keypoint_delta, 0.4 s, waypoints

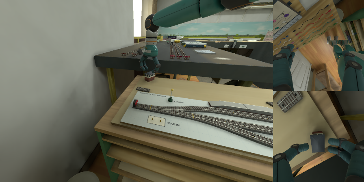R 74 189 566, 0 100 2, -64 -2 77, 45, tips 0 -32 130, 12 31 131, -12 30 131. L -388 -87 -228, 0 100 0, 79 0 61, 126, tips 0 75 145, 12 -74 147, -12 -74 147. Base. Head -43 30. Camera 255, 0 49 87, 100 0 0

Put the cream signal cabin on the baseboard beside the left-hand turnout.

R498504499504500498498499505t500498500i500502500m500502500 L500500500 B500500500 E501500
